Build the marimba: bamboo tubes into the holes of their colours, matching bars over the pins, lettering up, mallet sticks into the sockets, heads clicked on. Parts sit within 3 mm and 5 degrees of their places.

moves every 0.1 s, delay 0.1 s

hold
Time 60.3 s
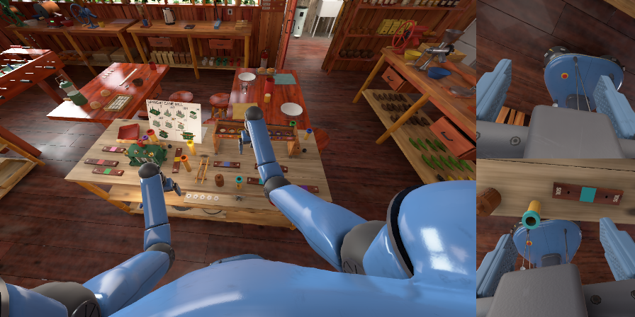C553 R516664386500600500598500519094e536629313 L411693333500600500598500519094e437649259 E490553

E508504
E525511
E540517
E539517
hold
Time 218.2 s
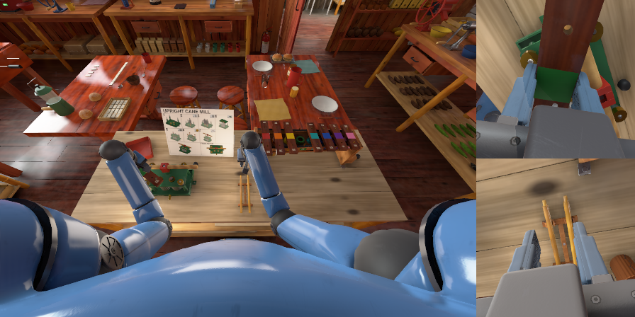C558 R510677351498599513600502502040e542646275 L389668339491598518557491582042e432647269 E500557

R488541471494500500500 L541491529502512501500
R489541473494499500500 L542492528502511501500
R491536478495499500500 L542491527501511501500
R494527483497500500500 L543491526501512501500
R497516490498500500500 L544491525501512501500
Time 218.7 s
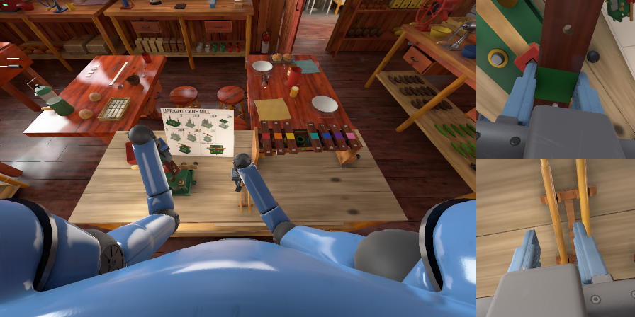C558 R504699336500600502600500502040e544649266 L411664356492597522573491567042e437645276 E500557

R499507496 L544490524501512501500
L544490523501512501500
L545490522500512501500
L546489521500512501500
L546488519500512501500
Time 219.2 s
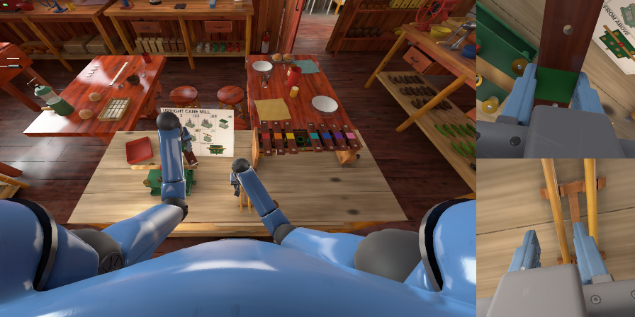C558 R503704333500600500600500502040e544649265 L436659369495597524587492549042e444641286 E500557

L546489518500512500500
L546488517500512500500
L546488515499512501500
L546488514499512501500
L540489511499510500500
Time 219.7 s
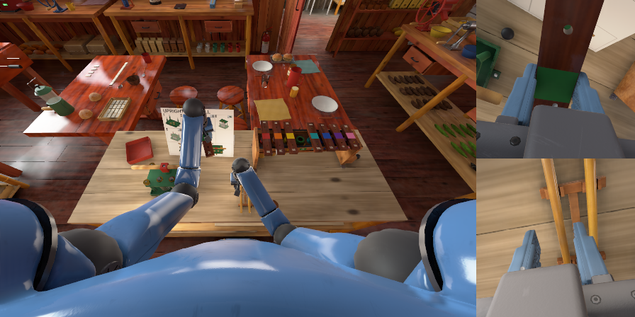C558 R503704333500600500600500502040e544649265 L461653380499597523596495527042e454635297 E500557

L530491507499508500500
L518494504499505500500
L507497501
hold
hold
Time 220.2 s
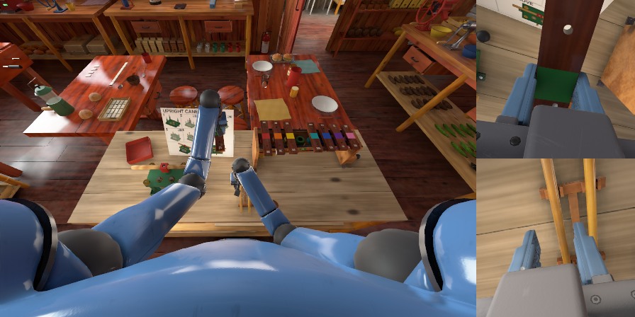C558 R503704333500600500600500502040e544649265 L475649384501598522599496515042e460630302 E500557

hold
R502509500
R503519500500500500485
R503522500
R501520500500500500484
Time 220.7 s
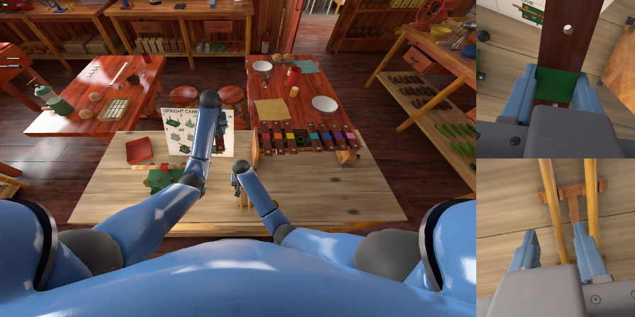C558 R504708333500600500600500502040e544649265 L475649384501598522599495515042e460630302 E500557

R500515500
R500510500
hold
R500501499
R500500499500500500476
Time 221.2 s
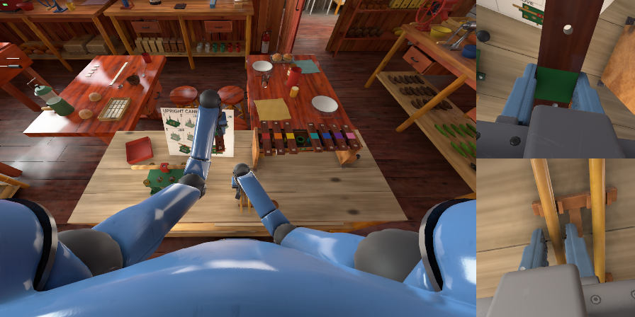C558 R504715334500600500600500502024e544649265 L475649384501598522599495515042e460630302 E500557

hold
hold
hold
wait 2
R500489500
R501478501502500500500
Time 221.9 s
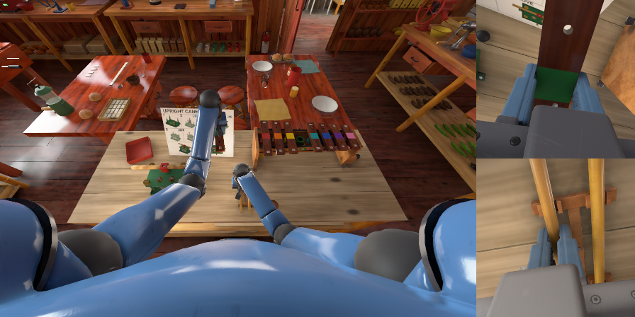C558 R504716333500600500600500502010e544649265 L475649384501598522599495515042e460630302 E500557

R507468503506499501500
R514462505511498501500
R519463506515498502500
R521467507517497502500
R523470508518497502500
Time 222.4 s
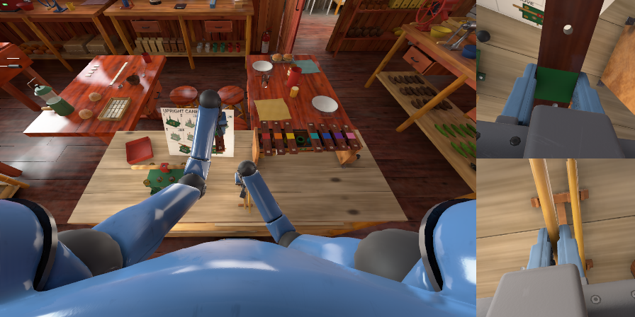C558 R509699336497599515600502505010e549651257 L475649384501598522599495515042e460630302 E500557

R522472508519497502500
R522472508519497502500
R523472508519497502500
R524473508518498502500
R525473509518498502500
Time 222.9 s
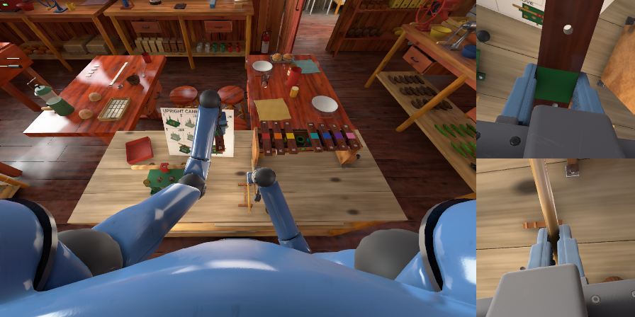C558 R521683340491588547599504512010e557652241 L475649384501598522599495515042e460630302 E500557

R528475511518497502500
R531477513518497503500
R534480515518498503500
R535482515518499503500
R534484513517499503500
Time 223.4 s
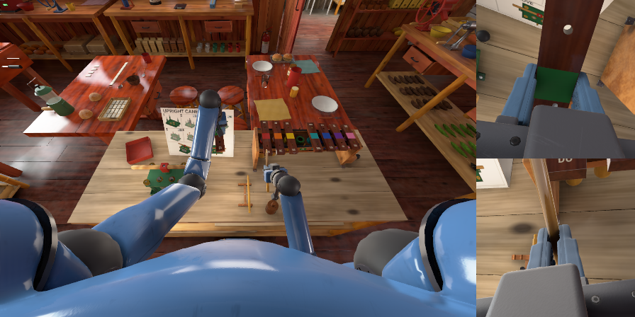C558 R537670347483567573598505519010e558650228 L475649384501598522599495515042e460630302 E500557

R532486512515498502500
R529488511513498502500
R528489510512498502500
R527489509512498502500
R527489508512498502500
